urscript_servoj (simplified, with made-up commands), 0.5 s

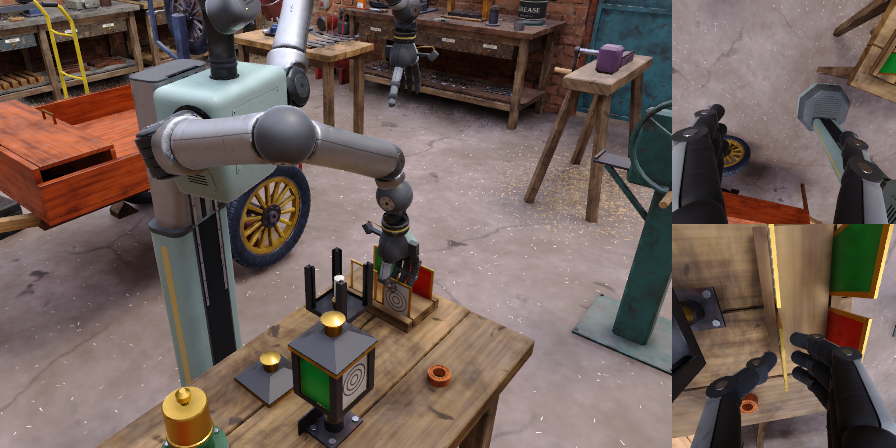R joints 111 17 -121 103 -56 12 102, 513 -43 114, 4 10 -99, 28 95 11, 16, tips 0 -17 145, 23 16 146, 0 16 146, -23 16 146. L joints 16 142 -5 121 -73 50 -152, 331 453 395, 0 0 -100, 0 -100 0, 126, tips 0 76 145, 23 -74 147, 0 -74 147, -23 -74 147. Torso joints 723. Base. Camera 848 -1053 870, -38 78 -50, 90 43 -1
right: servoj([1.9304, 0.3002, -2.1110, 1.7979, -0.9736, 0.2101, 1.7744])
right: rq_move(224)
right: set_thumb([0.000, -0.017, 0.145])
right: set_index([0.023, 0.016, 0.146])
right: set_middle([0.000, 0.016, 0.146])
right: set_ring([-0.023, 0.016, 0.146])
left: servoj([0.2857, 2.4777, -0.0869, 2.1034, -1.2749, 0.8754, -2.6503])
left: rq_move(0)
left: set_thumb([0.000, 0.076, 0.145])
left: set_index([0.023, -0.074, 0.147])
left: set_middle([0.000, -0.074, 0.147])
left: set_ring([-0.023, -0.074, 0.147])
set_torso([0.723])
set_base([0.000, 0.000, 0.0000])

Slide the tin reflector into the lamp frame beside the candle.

right: servoj([1.9227, 0.2988, -2.1131, 1.7948, -0.9704, 0.2045, 1.7735])
right: rq_move(255)
right: set_thumb([0.000, -0.008, 0.145])
right: set_index([0.023, 0.007, 0.147])
right: set_middle([0.000, 0.008, 0.146])
right: set_ring([-0.023, 0.007, 0.147])
set_base([0.000, 0.000, 0.0004])
